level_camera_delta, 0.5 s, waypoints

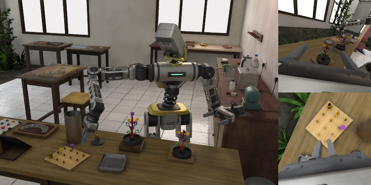R -296 736 1293, -38 91 -18, -41 1 91, 18. L 433 632 1373, -90 9 -43, -43 0 90, 110. Base. Camera 1649, 1 33 94, 100 -2 0

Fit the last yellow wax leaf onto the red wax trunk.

R385539525496500513500 L500500500 B500500500
